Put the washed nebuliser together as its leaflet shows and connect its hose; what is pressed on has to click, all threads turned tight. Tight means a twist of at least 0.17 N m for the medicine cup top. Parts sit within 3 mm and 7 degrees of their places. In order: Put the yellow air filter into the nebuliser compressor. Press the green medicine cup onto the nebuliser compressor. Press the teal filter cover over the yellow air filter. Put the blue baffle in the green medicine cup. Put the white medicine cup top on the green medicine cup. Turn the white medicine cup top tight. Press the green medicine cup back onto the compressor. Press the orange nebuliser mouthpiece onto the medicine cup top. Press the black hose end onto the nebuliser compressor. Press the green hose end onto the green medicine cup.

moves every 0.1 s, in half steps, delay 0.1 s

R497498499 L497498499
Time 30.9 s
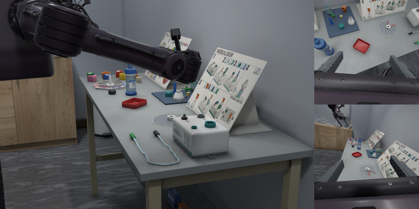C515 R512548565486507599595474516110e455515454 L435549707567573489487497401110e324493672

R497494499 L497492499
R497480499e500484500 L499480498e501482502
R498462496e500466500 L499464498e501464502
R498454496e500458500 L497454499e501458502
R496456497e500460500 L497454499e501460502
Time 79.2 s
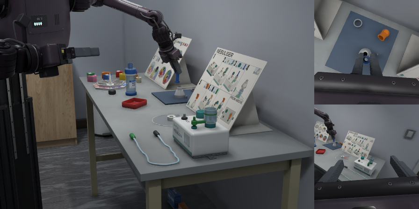C515 R456536509570507571570474433110e333502489 L526590733539588528556502417014e431500727

L509474394497524504500e521502501
L511474393497524504500e529502499
L510476392497522504500e535504494
L510480392497522504500e542504490
L511480393496522502500e546504493
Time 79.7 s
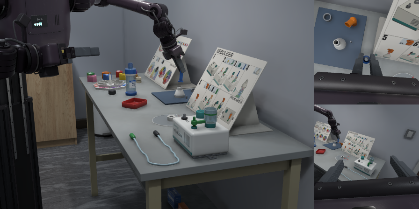C515 R456535509570507571570474433110e333502489 L529584703541590517536502407014e439500726

L510480392496522502500e551504485
L510482392498522501500e558504482
L510482392498524501500e561504478
L508484393498524501500
L508484393498522501500
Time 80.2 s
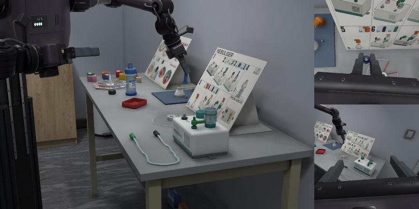C515 R456536509570507571570474433110e333502489 L533579673542590506515500401014e454501722

L510484392497522499500
L510486392497524499500
L510486392497524499500
L508486393497522499500
L508486393498522496500
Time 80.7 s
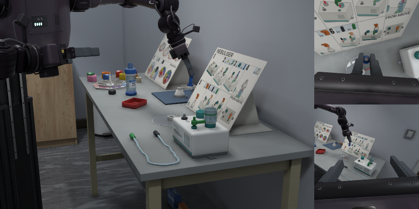C515 R456536509570507571570474433110e333502489 L536576643543590495493498400014e472501711

L510488392498522496500
L510488392498522496500e560494432
L510490392498524496500
L510490392497524495500
L508492393497522495500
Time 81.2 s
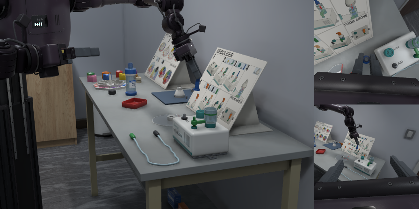C515 R456536509570507571570474433110e333502489 L539573612544589485471498404014e488501693

L508490393497522495500
L510492392497522495500
L510494392499522494500
L508498393499522494500e529496416
L508502397497522495500
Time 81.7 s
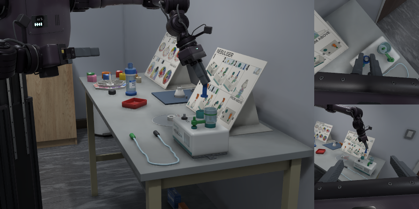C515 R456536509570507571570474433110e333501489 L543572582544586475452499412014e497501671

L508510415496518493500
L506520441497514495500
L502528472
L500532496499502498500
L500522504
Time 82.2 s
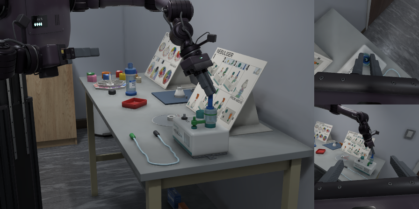C515 R456536509570507571570474433110e333501489 L544578567544585469443500418014e499504661

hold
hold
hold
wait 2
L501498506
hold
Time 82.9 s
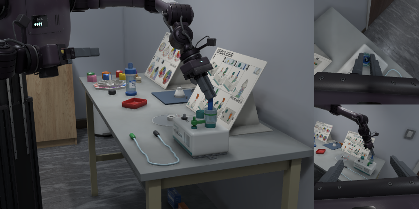C515 R456536509570507571570474433110e333501489 L544579567544584469443500418014e499504661

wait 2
L499500503
L499504503
L499512503
L499518503
L497518504
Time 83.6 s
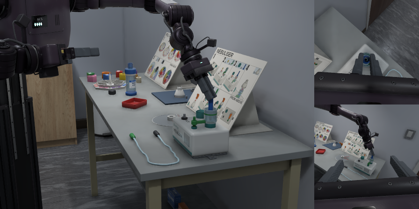C515 R456536509570507571570474433110e333501489 L545581568544584469443500418014e499505661

L497518504
L499518503
L499516503
L499510503
hold
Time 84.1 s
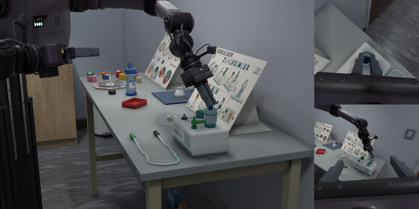C515 R456536509570507571570474433110e333501489 L545586568544584469443500418014e499507661

hold
L499500503500500500514
hold
hold
hold
hold
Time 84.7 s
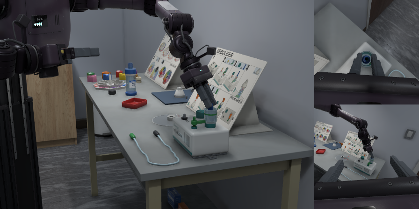C515 R456536509570507571570474433110e333501489 L545587568544584469443500418028e499507661

hold
hold
hold
L497482513496494502500
L497468529492484506500
L496472563484468513500
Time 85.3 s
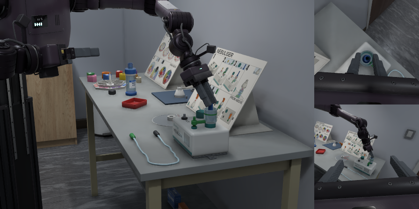C515 R456536509570507571570474433110e333501489 L544583570544584469448496415028e499506664

L492488594476452519540
L489500611473446523540
L491504610473444523540
L490506608473442523540e461498583
L489508607474444524534e457492578
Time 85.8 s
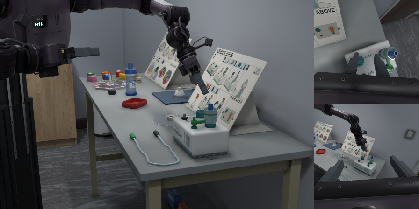C515 R456536509570507571570474433110e333501489 L542582598543586471499468405049e490507689

L489508607476444523500
L489510607476442523500
L489510607477442525500
L490512608479442524500
L489512607480442523500
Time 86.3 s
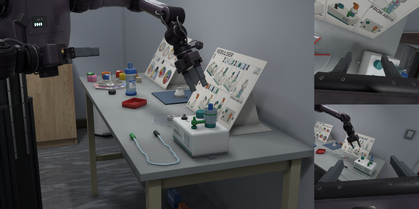C515 R456536509570507571570474433110e333502489 L539585628538588473555455430069e475505708

L487512607480442523500
L487512607480442523500
L487514607483440524500
L489514607485440523500
L489516607485440523500
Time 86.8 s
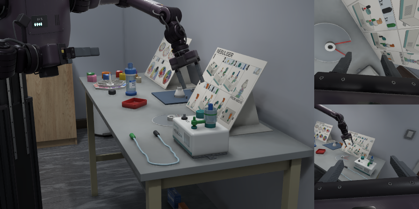C515 R455535509570507571570474433110e333502489 L536589657532592478591464481069e460500719

L487516607487440522500
L487514607488438522500
L487514607489438523500e479498511
L487516607491438522500e487504505
L489516607493436522500e491502505
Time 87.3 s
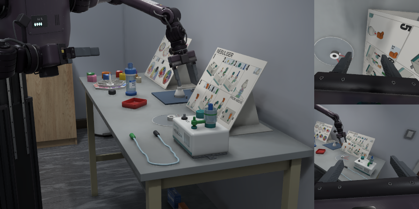C515 R456535509570507571570474433110e333502489 L533593687523596483590485540069e452498722

L486518606495436521500
L486518606497436520500
L485520608499436521500
L487520607501436520500
L486522606503436519500
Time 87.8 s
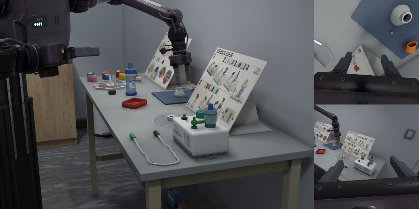C515 R456535510570507571570474433110e333502489 L530599716512599491551501586069e454498722

L485524604505436518500
L487524598505438515500
L489524580506448512500
L491524554507462510500
L494514528504480504500
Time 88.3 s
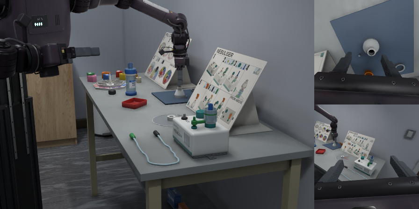C515 R456535510570507571570474433110e333502489 L527607740500600499501501600069e464503716

hold
hold
hold
hold
hold
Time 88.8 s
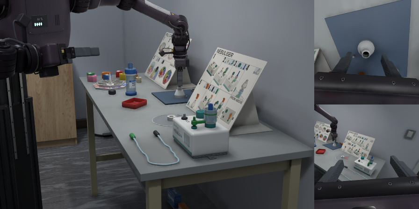C515 R456536510570507571570474433110e333502489 L527607741500600500498500600069e465503716

L498498496
L497498495
hold
hold
hold
L497516499
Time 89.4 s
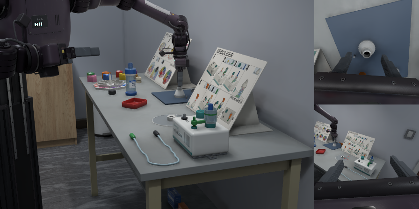C515 R456535510570507571570474433110e333502489 L527607740500600500498500600069e465503716

L497536499
L497548499
L497552499
L497544499
L496530502
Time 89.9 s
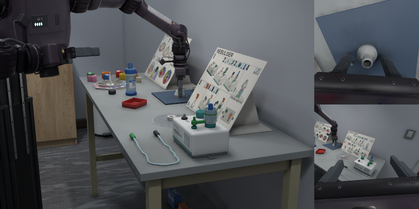C515 R456535510570507571570474433110e333502489 L527620740500600500498500600069e470507712

L497514499
L497502499
hold
L497498499500500500473
hold
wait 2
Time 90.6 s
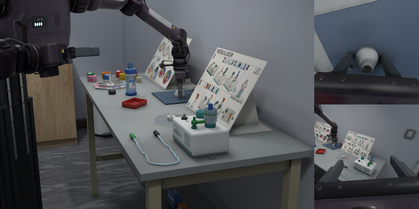C515 R456536510570507571570474433110e333502489 L527622740500600500498500600069e470509712

hold
hold
hold
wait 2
L498498501502500499490
hold
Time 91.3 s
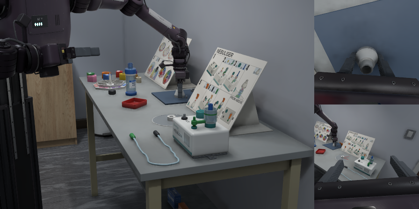C515 R456535510570507571570474433110e333502489 L527622740500600500498500600050e470508712

L497498499500500500500
hold
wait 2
L497476495
L499456485
L502450454500498500500
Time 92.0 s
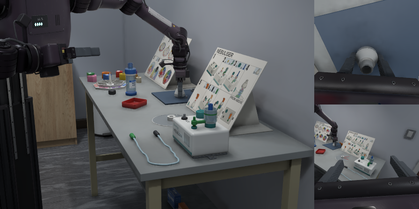C515 R456535510570507571570474433110e333502489 L527617739500600500498500600050e468506714

L504456419
L506460401500498500500
L508464397
L508468397498496501500
L507470395
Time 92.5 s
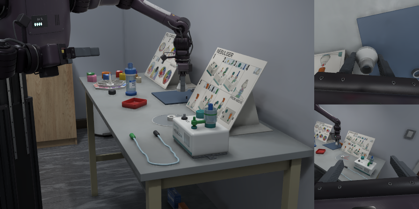C515 R456536509570507571570474433110e333502489 L529607714500600500496500600050e464502717

L507472395500498500500
L507472395500498500500
L507472395
L507474395500496500500
L507474395e541506470
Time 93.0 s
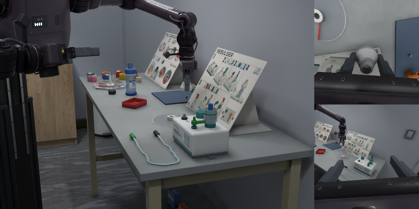C515 R456536509570507571570474433110e333502489 L532600685500600500493500600050e469504713

L507474395498498501500e545504466
L507474395498498501500e546504459
L507476395500498500500e548504453
L507476395500498500500
L507476395500498500500
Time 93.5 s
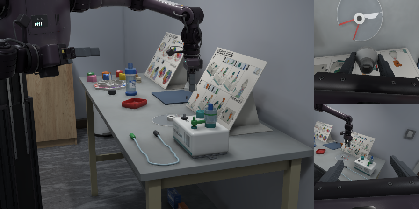C515 R456536509570507571570474433110e333502489 L535593653500600500491500600050e482504702

L507476395500498500500
L507478394498496501500e547492429
Re500506500 L507478394e547472420
Re500506500 L507478395499498498500e543462413
L508478397e535460406
